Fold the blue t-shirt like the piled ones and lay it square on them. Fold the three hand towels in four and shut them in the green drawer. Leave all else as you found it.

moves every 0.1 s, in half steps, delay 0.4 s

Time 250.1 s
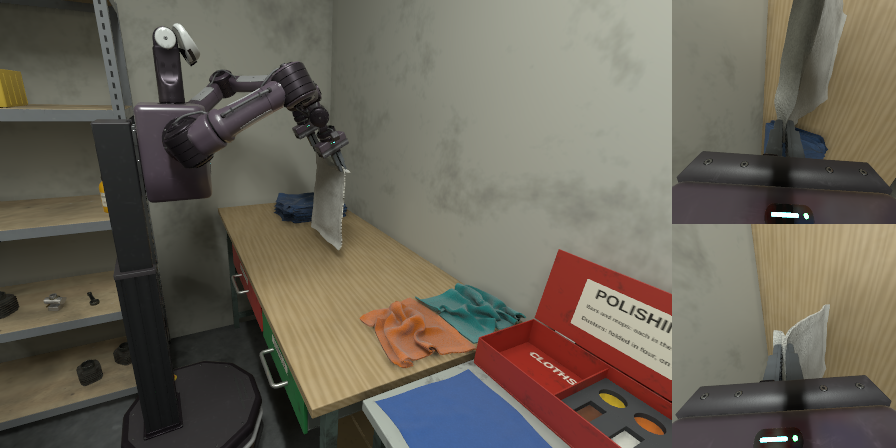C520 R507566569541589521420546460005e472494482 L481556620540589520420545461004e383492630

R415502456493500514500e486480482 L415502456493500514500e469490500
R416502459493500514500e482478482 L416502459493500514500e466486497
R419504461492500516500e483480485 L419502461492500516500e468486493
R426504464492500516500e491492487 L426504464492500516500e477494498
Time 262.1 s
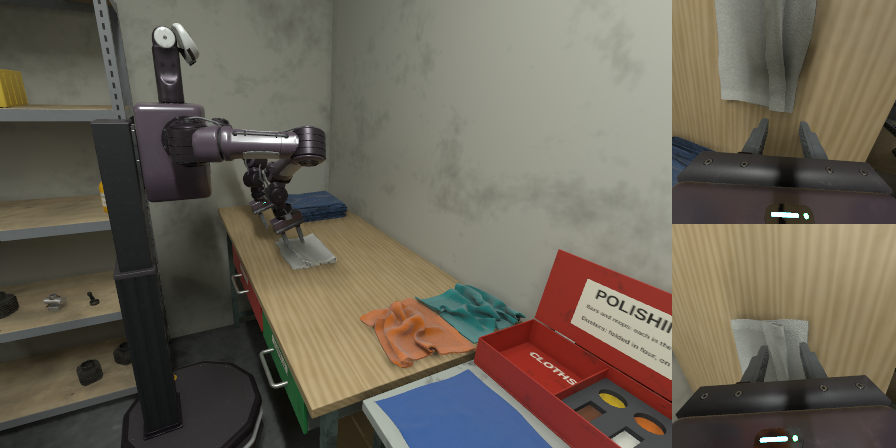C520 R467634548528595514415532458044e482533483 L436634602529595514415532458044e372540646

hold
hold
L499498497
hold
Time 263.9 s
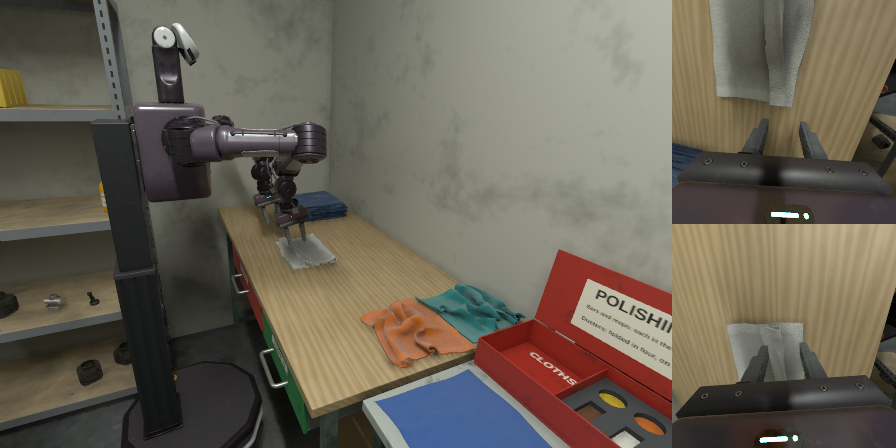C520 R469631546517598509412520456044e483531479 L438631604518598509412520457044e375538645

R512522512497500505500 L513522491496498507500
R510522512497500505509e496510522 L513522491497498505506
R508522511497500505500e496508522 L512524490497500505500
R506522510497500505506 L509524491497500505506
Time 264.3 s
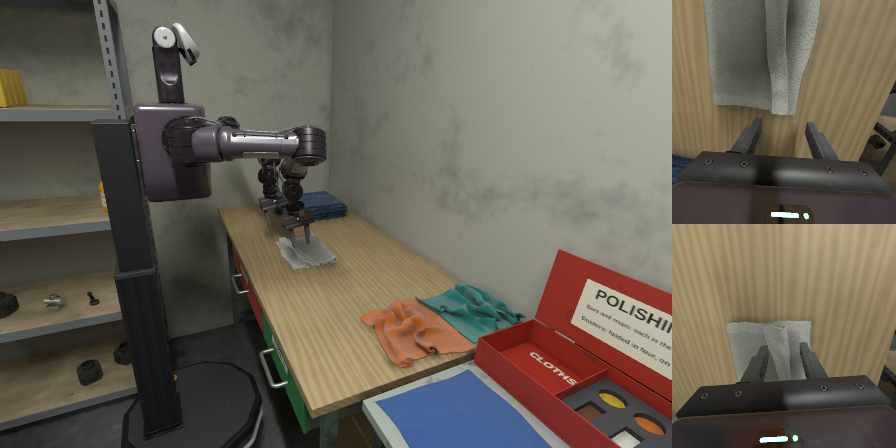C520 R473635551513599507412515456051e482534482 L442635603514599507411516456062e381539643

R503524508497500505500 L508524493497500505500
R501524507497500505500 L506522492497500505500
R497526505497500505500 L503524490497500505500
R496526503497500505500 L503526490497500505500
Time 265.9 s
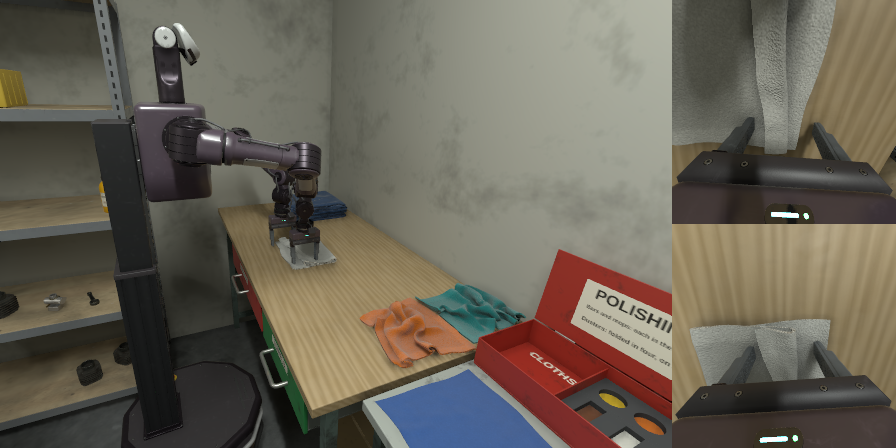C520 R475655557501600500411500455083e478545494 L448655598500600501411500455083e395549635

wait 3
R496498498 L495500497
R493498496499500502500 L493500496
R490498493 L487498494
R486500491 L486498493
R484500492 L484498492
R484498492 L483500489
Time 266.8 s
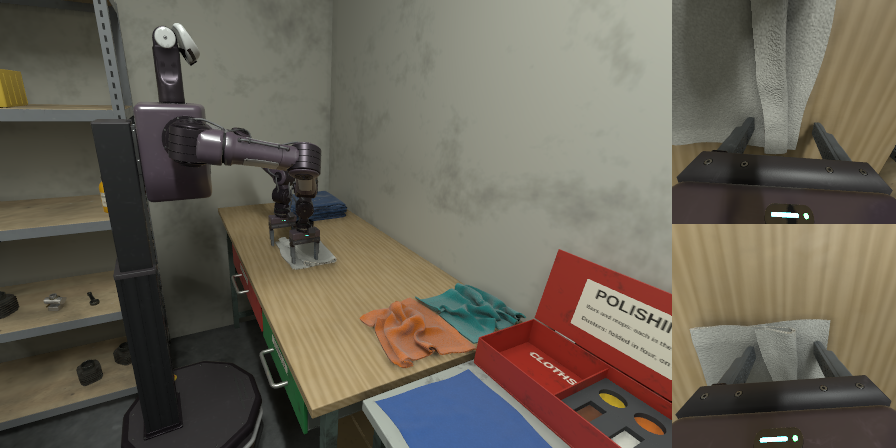C520 R475655557501600500411501455083e478545494 L447655598500600501411500455083e395549635

R485498490 L485500490
R485500490502502501500 L484498492
R484500492 L484498492
R484498492 L484500492e499496502
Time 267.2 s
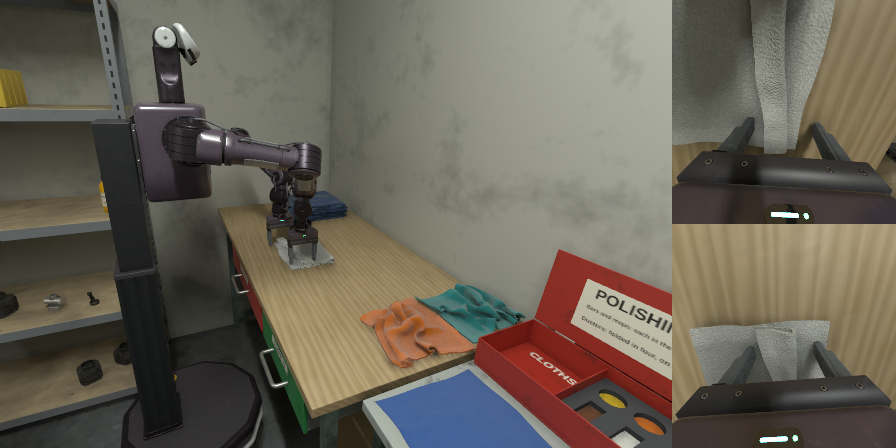C520 R472655556500600499411500455083e479546494 L445655597500600501411500455083e393550636

R485498490 L485498490
R485498490 L486498491
R487500494e500496504 L487500494
R491500496 L491500496
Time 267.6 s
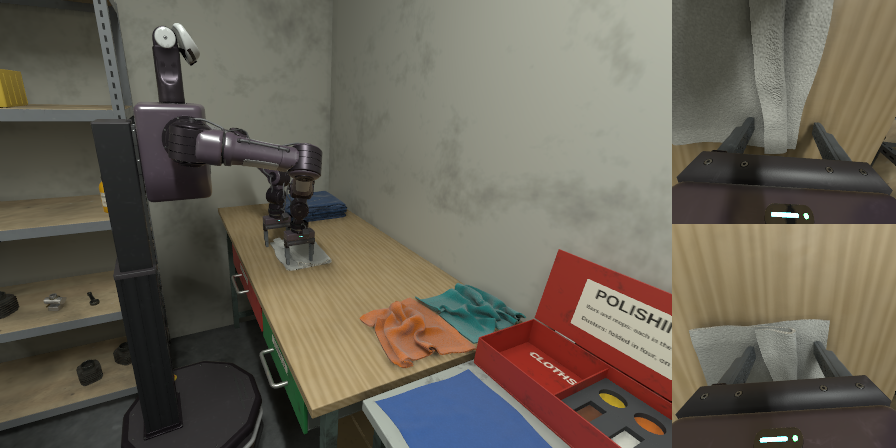C520 R469655554500600500410500456083e479546492 L442655595500600501411500455083e392550637

L495498497
L499498497498500499500
hold
R499498497
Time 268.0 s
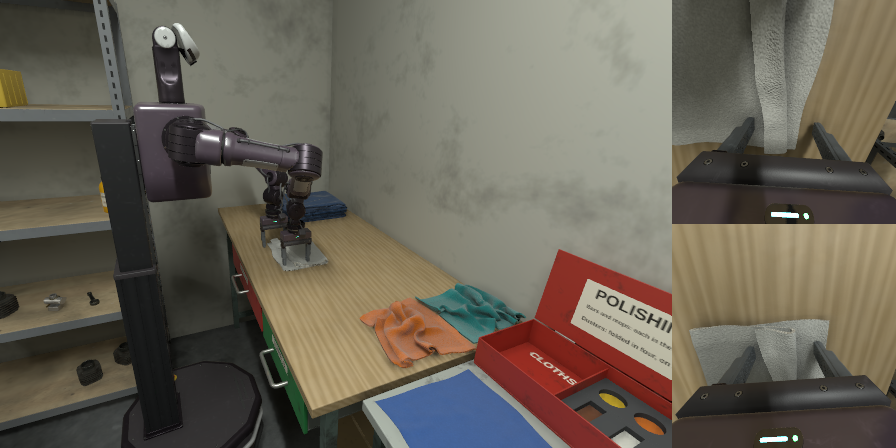C520 R466655553500600500410500456083e479546491 L439655594500600501411500455083e391549637

L498498499
R499496497 L498496499
R499494497500500500497 L499494497502502501497
R501490498 L501490498
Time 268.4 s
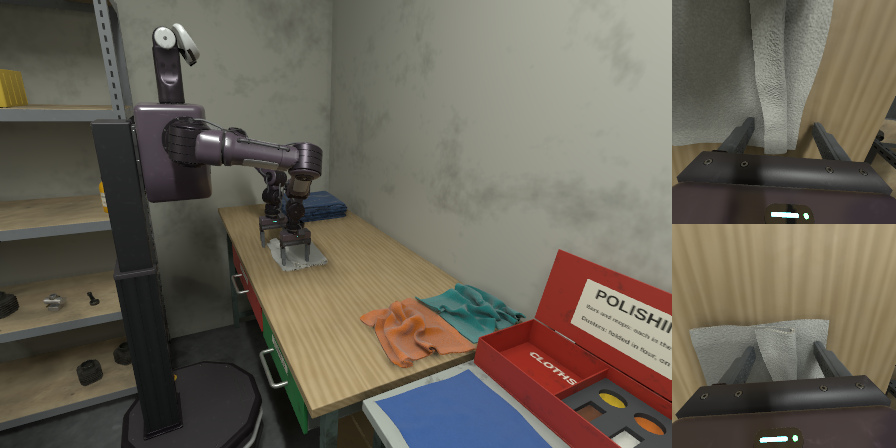C520 R466655553500600500410500456083e479545491 L439655593500600500411500455083e391550638

R503486499500500500495 L503484499500500500495
R504482500 L504482502
R504482502500498500489 L505484503500500500489
R507486504 L508486502499500502500
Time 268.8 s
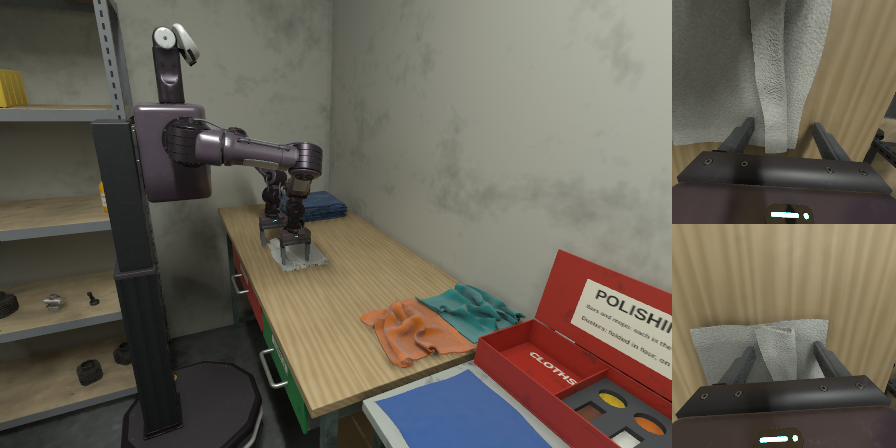C520 R466654553500600500410500456083e480545491 L439654593500600500410500456083e391549638

R511492505499500502486 L510490503499500502486
R517494506498500504500 L515494505498500504500
R522496509498500504485 L519496507498500504485
R525496512498500504500 L522496509498500504500
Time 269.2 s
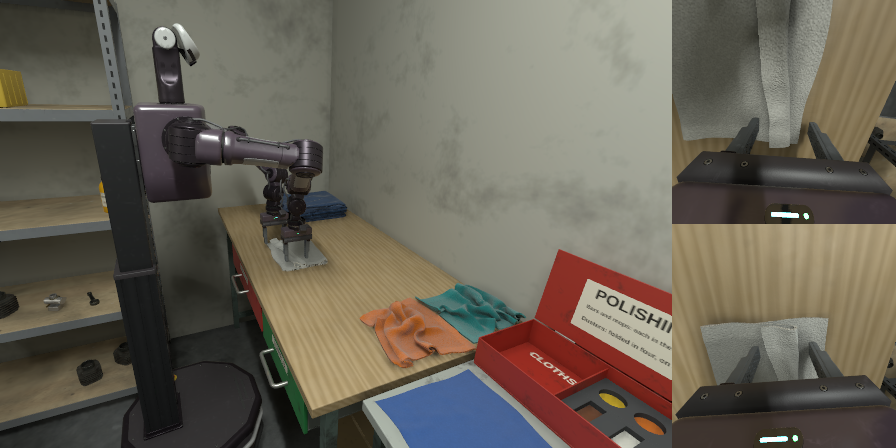C520 R467651553500600500411500455070e480543491 L440651594500600500410500456070e391548638

R526498515498500504484 L522498511500500504484
R527498513498500504500 L520498510500500504500
R522498511498500504490 L519496507498500504490
R516498508498500504500 L515496505498500504500
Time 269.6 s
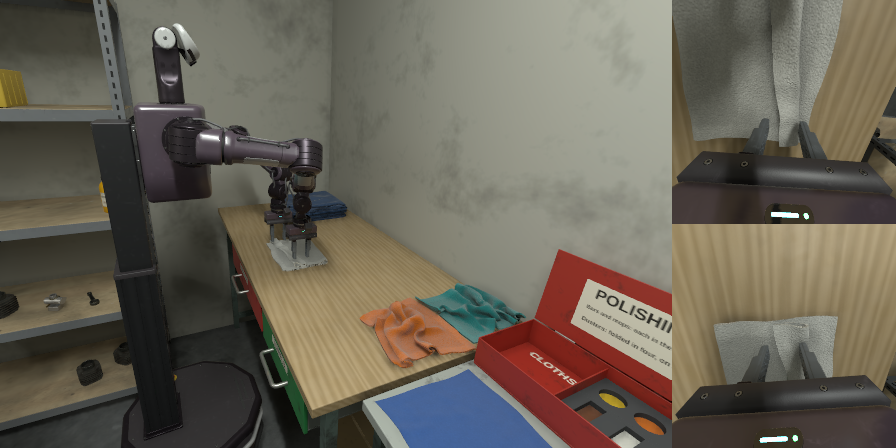C520 R472650555497600499411497455041e480543492 L444650596497600498410497456041e393547637

R510500503498500504500 L510500503498500504500
R506504501 L504504500
R504508500500500500497 L502508501499500502497
R500510500500500500500 L500512500
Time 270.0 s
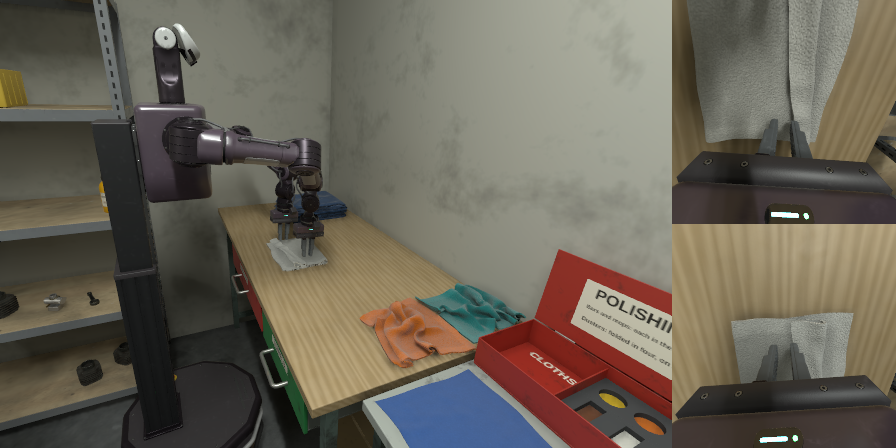C520 R477650559494600497411493455017e478543496 L448650598494600497411493456017e396547635

R499512497 L500512500
R499512497499500502500 L499510497
R499510497 L499510497
R498508499 L498508499e507500495
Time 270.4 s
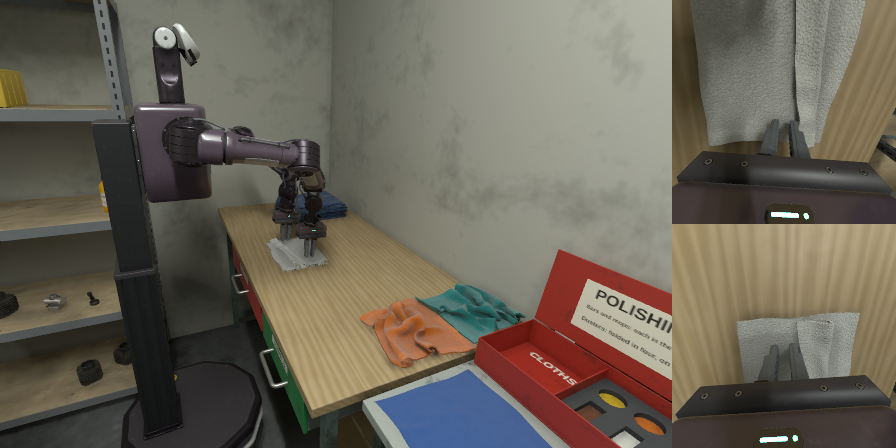C520 R479651559493600496411492455014e478544498 L450651599492600496411491456014e398548634

R498506499 L498506499e510498494
R499504497 L499504497
hold
R499500497 L498500499
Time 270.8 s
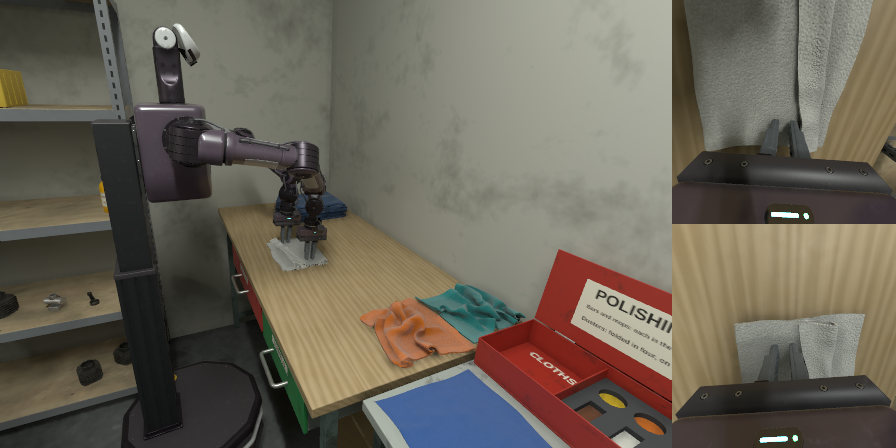C520 R479654559492600496411490455014e477545499 L450654599492600496411491456014e398549633

hold
hold
R499500497 L499500497499500502500
R499502497499500502500
L499502497499500502500
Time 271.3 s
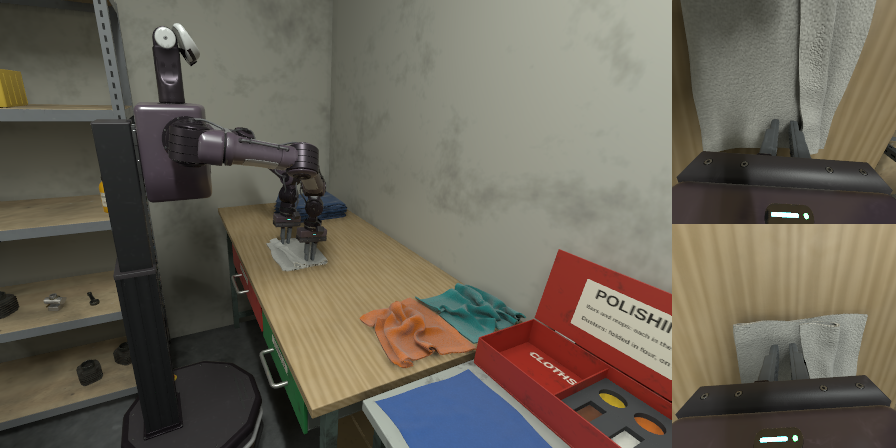C520 R479655559492600496411491455014e477546499 L450655599492600496411491456014e399549633

R497500496499502502509 L499502497499500502509
R493500496 L495500496
R491500496501500498516 L492500494501500498516
R490500493502500496500 L490500493502500496500
R492500494503500495509 L489500495502500496516
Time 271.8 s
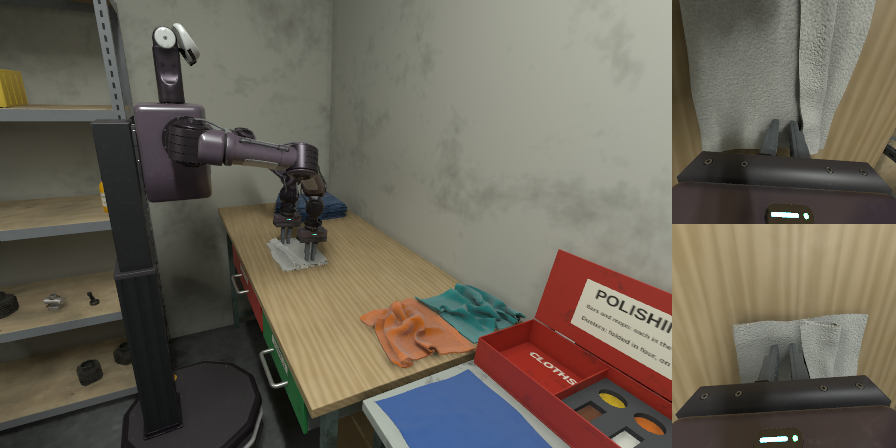C520 R479655559491599495411490456014e476546500 L450655599491599495411490456014e400549632

R490500493 L491500496502500496500
R492500494503500499507 L491502496502500496507
R491500496503500499500 L489502495
R491500496502500496507 L489500495501500498507
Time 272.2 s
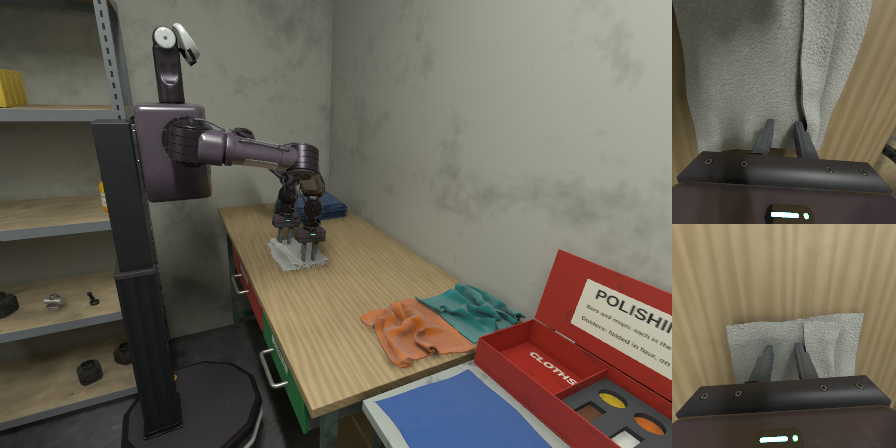C520 R477655559492600496411491456030e477546499 L449655598492600496411491456030e399549633

R490500493 L489500495
R492500494501500498507 L489500495500500500507
R492500494 L489502495500500500500
R492500494500500500504 L489502495501500498504
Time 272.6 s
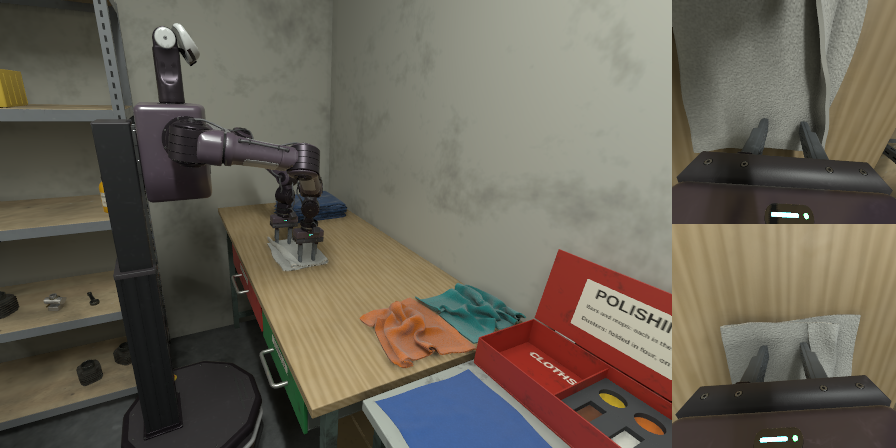C520 R476655558494600497410493456044e478546497 L447655598494600497410493456044e397549634

R491500496 L491500496
R493500496500500500500 L493500496
hold
hold
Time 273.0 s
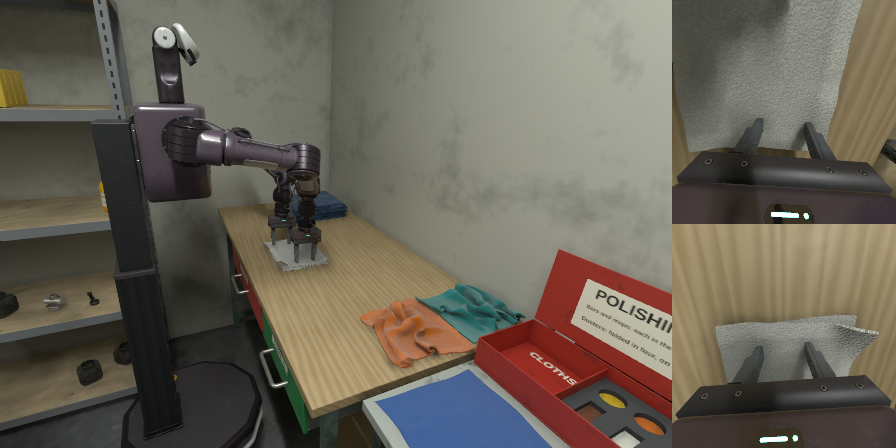C520 R474655557496600498410495456058e478546495 L446655597495600497410495456058e396549635

hold
R499498497e498494508 L496498498
R499494497501500498497 L496494498502500501497
R501486498501500498496 L498486499503498499509
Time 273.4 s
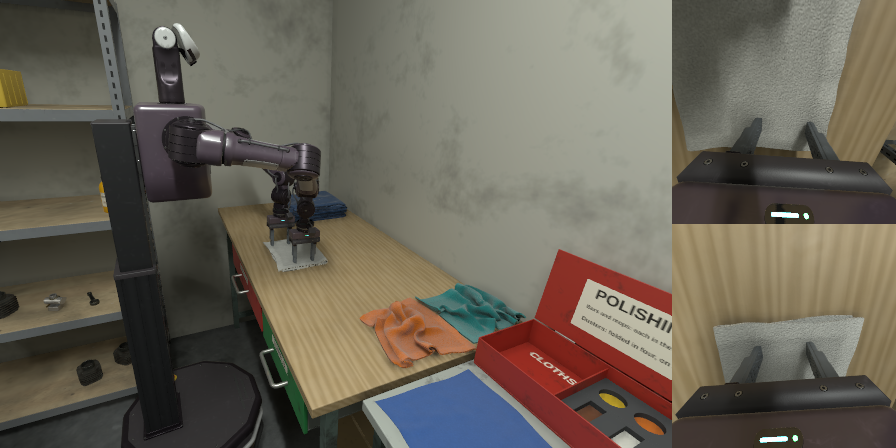C520 R473655557496600498410496456062e478546495 L445655596496600498410496456062e395549635

R501478498502500496500 L501480498502498496508
R502472501 L500474500502500496500
R500470500502500496500 L498470499502500496500
R500468496502500496500 L498468499502500496500
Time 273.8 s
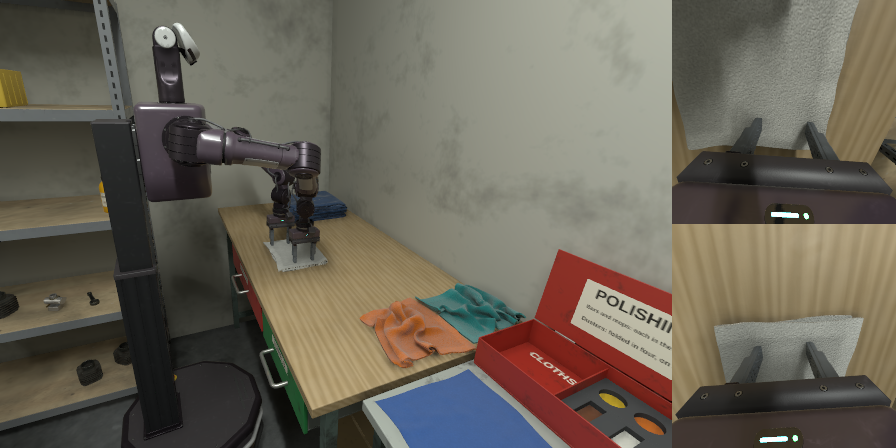C520 R473654557497600498410496456062e478545495 L444654596496600498410496456062e395549635

R497466492 L498466499
R494466484 L493464496
R493464474 L488464497
R489464463 L482462496
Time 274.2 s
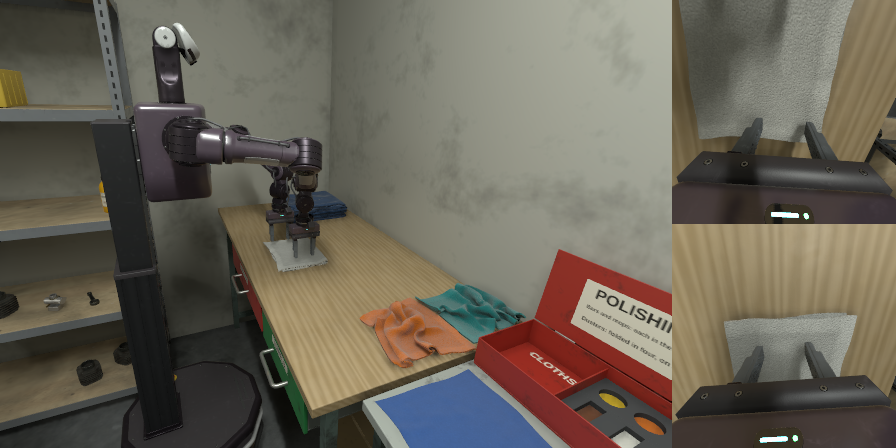C520 R474648557499600500410499456058e479542494 L445649596499600499411499455060e393547637

R485462453 L477462493
R482460445 L472462493e487480509
R481460438e505470444 L470458494e489464508
R479458430 L465458494e487460509
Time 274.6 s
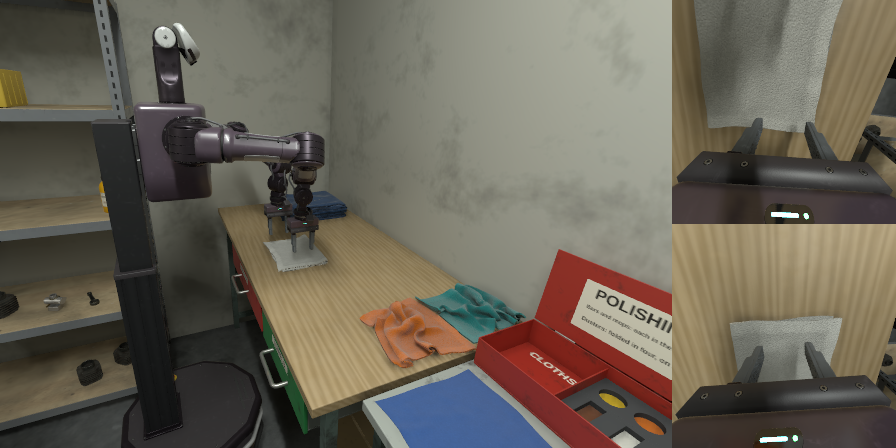C520 R473641553500600500410500456058e481538489 L443641597499600500411499455060e391543639

R477458424 L463458493e484460510
R477460424 L461460492
R478464431 L466462492e484460506
R482474447 L474472494e489466504
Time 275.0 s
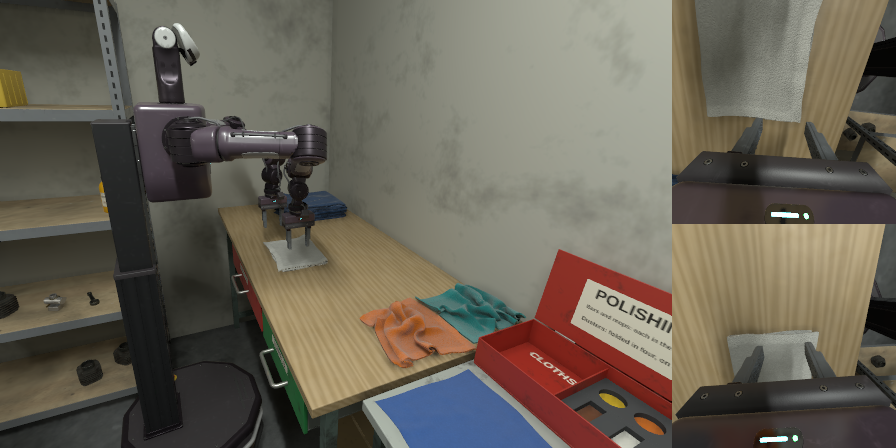C520 R469632541500600500410500456058e483532477 L437632595500600500411500455060e387538641

R488482465 L484482497e496484500
R495492482 L489492499
hold
hold
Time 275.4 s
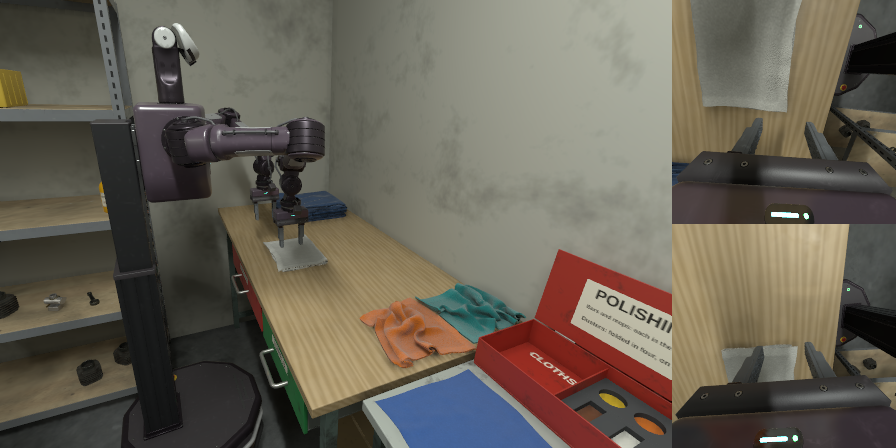C520 R465624525500600500410500456058e482527461 L430624594500600500411500455060e383529643

R497498501
hold
B502495499
B505487497
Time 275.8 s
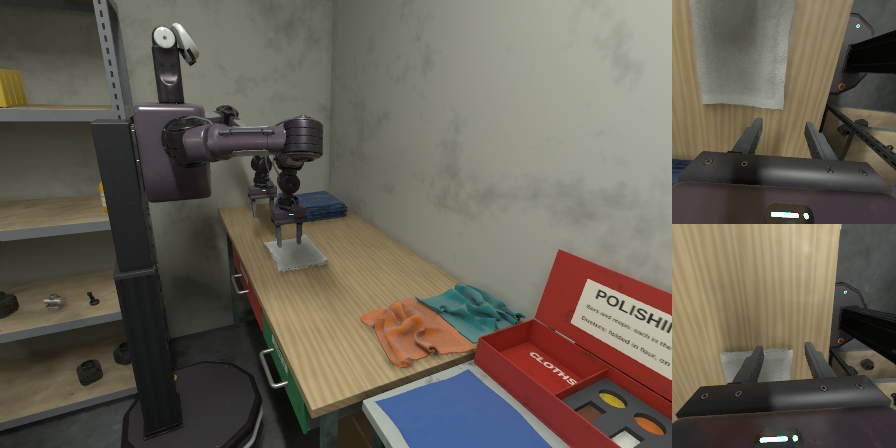C520 R464623522500600500410500456058e481526456 L428622594499600500411499455060e381527643

B509478494
B513469491
B517461489
B520454487
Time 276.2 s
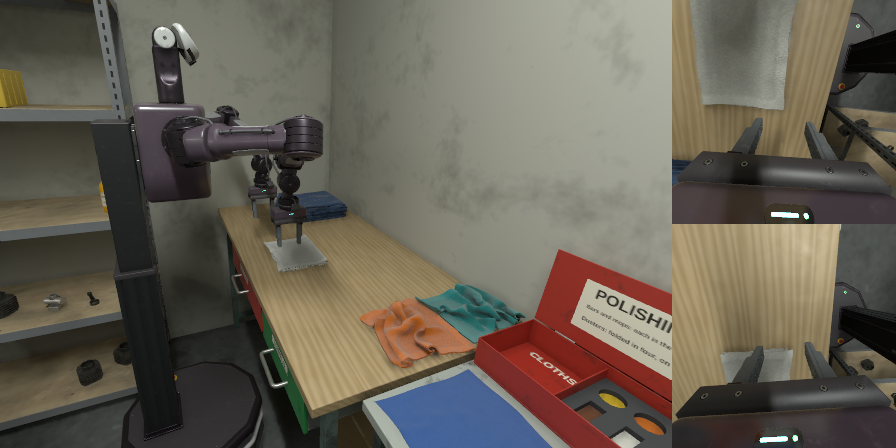C520 R465622522500600500410500456058e482526456 L429622593499600500410499456060e382527643

B522448486
B523443485
B524440484
B525438482
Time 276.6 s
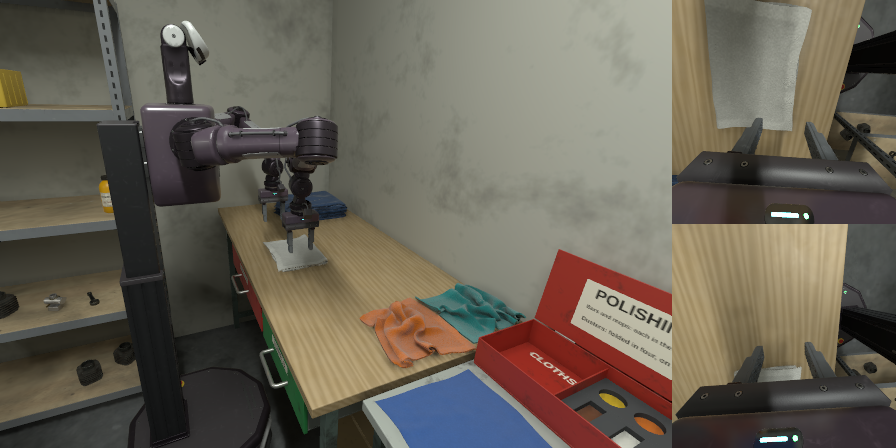C520 R477622508500600500409500458058e490526444 L444623581499600500409499458060e396527633

B526438482
B525439483
B525440484
B523444484
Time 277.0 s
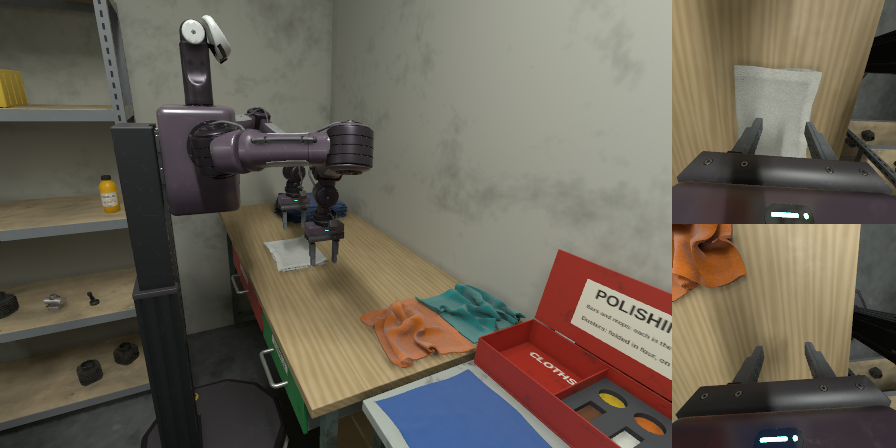C520 R497622485500600500407500463058e507526421 L467623559499600500407499463060e421527614

B521449485
B519454487
B517461490
B513469492
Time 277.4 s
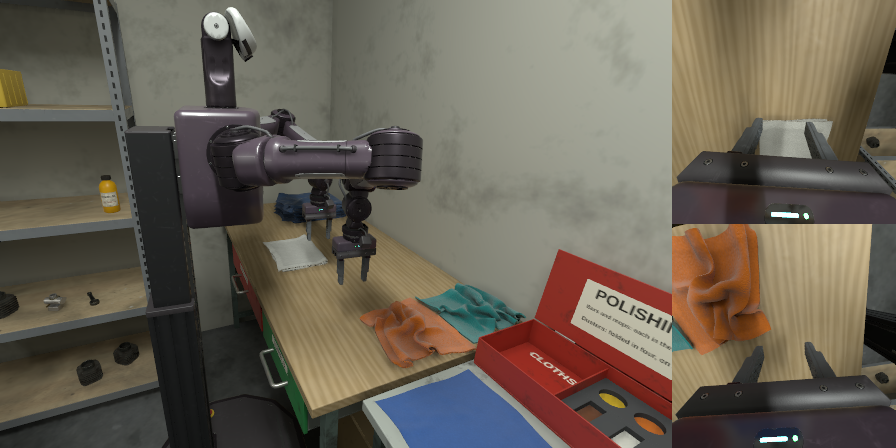C520 R518623458500600500405500468058e524526394 L491623534499600500405499467060e448527592

B509478493
B506486496
hold
hold
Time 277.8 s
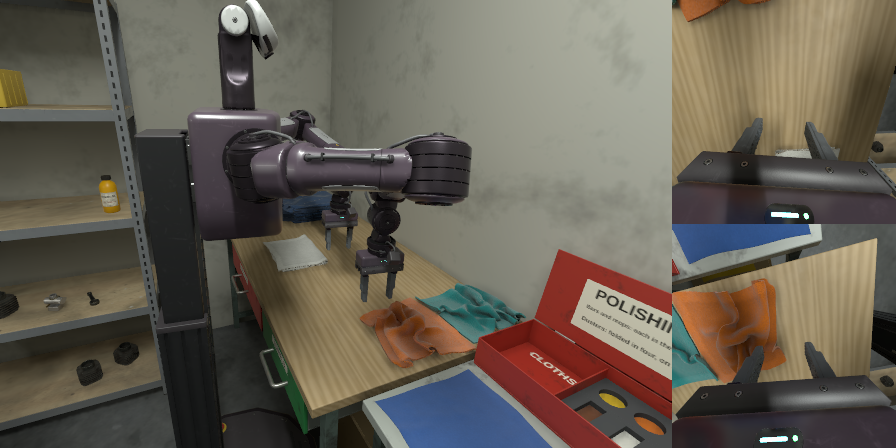C520 R531623439499600500404500471058e536526373 L508622515499600500404499471060e468527574

hold
hold
hold
hold
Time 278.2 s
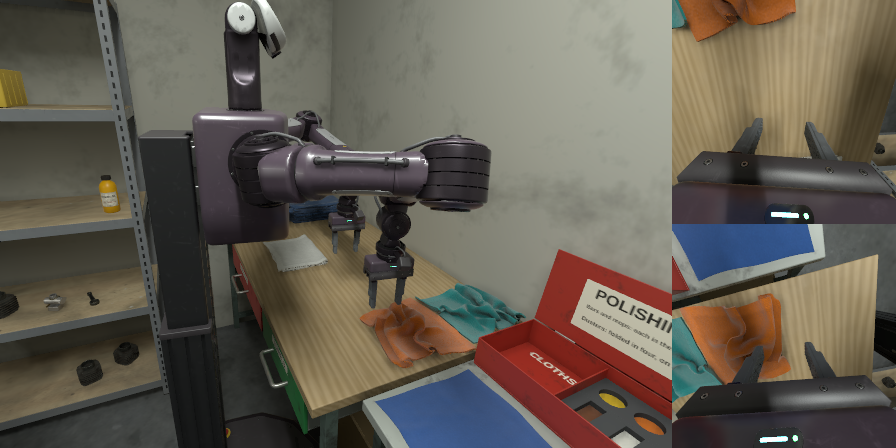C520 R535623434500600500404500472058e540526367 L512622511499600500404499472060e474527568

hold
hold
hold
R508500500 L508500494
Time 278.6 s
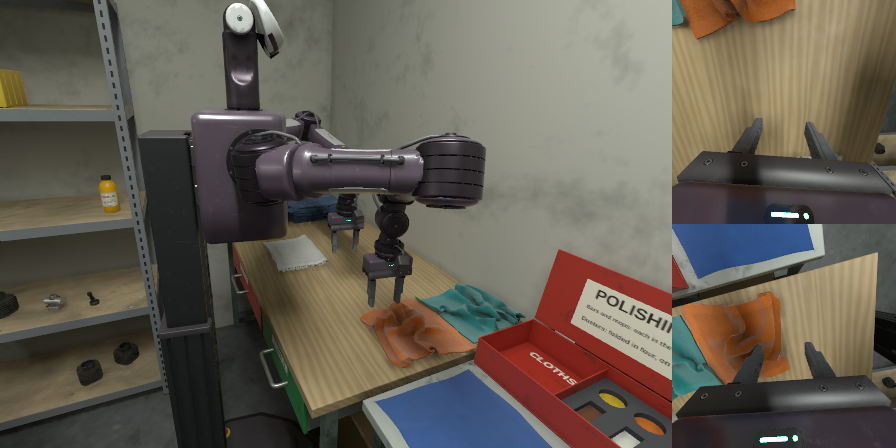C520 R534622435500600500404500472058e540526367 L512623511499600500404499472060e474527568

R523502500500498500500 L521502485500498500497
R541504501500496500500 L539504474500496500500
R555506503500496500497 L555506466500496500500
R567510505500496500500 L565508460500494500500
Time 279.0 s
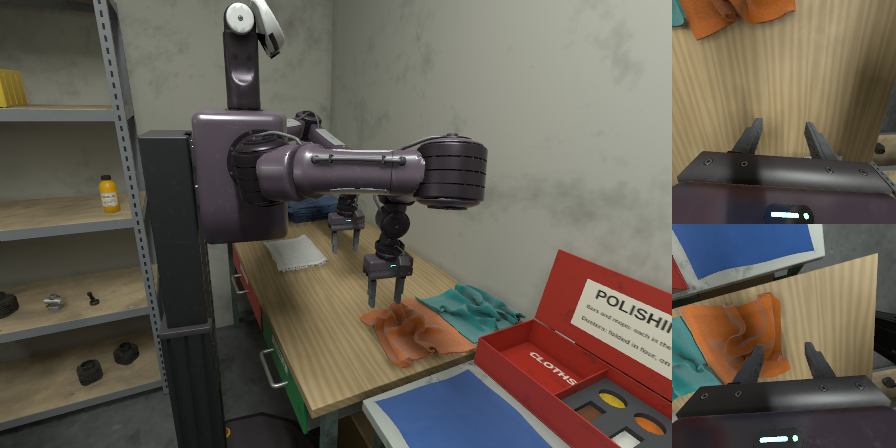C520 R535622434500600500404500472058e540526367 L512623511499600500404499472060e474527568

R572512504500494500500 L568512457501494498500
R570514503501494498500 L568514459501494498500
R567516505501494498500e509500526 L565516462501494498497
R563516505501494498500 L560518463499494498500
